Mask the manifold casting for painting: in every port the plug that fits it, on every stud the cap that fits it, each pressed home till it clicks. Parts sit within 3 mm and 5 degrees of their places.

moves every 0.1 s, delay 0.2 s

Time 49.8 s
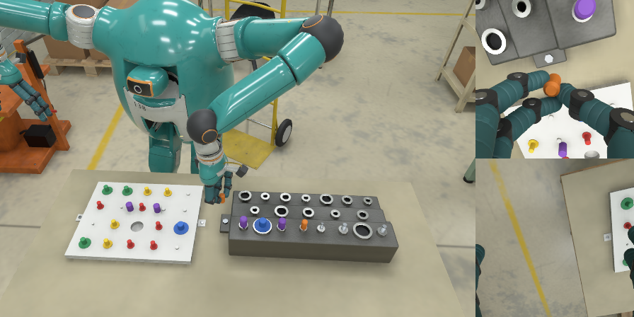C543 R355636445500600500597500477126t500425646i512574647m488574647e308588503 L493667396509599506461509408000t500509644i512487647m488500643e548580431

L554498488500503500500
L554499488500503500500
L554499488500503499500e516504520
L554499488500503499500e512502516
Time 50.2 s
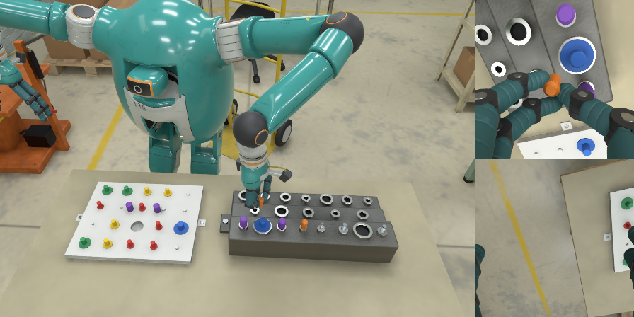C543 R355636445500600500597500477126t500425646i512574647m488574647e308588503 L517665391509599506457509410000t500509644i512487647m488500643e560584441

L552499489
L546498490500502499500t500491496i500516493m500503499
L537499492500503499500
L520500495
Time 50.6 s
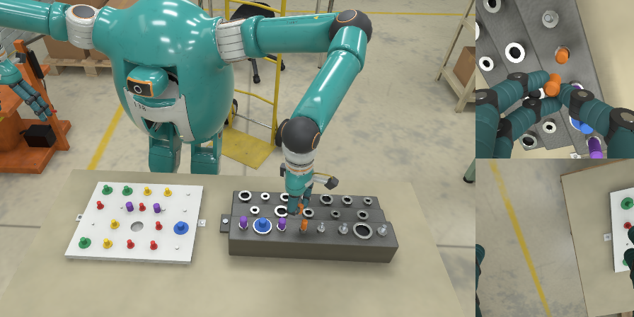C543 R355636445500600500597500477126t500425646i512574647m488574647e308588503 L540665385509599505454509411000t500509644i512487647m488500643e565585447

L506500499
L500500500
hold
L500501499t500489495i500518492m500504498
